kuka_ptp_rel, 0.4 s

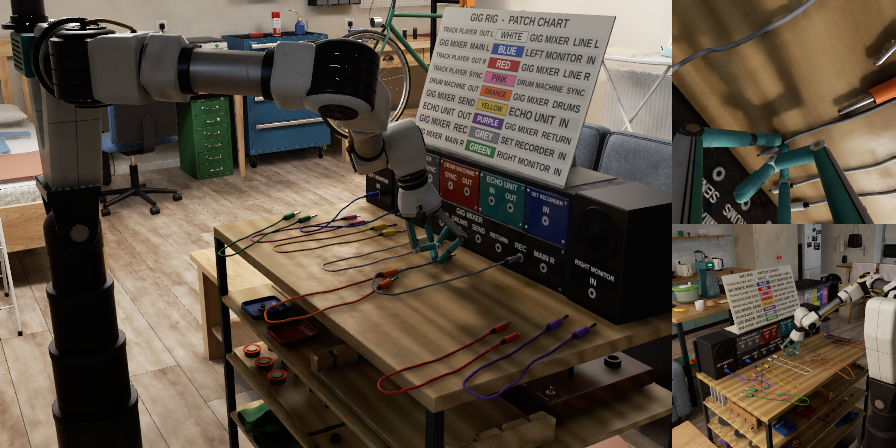R joints 91 44 -121 100 64 -50 -48, 665 -225 -15, 32 3 -95, -45 89 -13, 28, tips 0 -10 172, -38 -22 122, -6 4 173. Torso joints 411. Base. Camera -212 -1421 569, 45 84 -31, 88 -48 -2

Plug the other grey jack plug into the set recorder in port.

PTP_REL {A1 -0.02, A2 -0.07, A3 0.01, A4 -0.12, A5 0.09, A6 0.01, A7 -0.08}
GRIP(23.8)
SET_thumb({thumb_x 0.0, thumb_y 1.1, thumb_z 2.1})
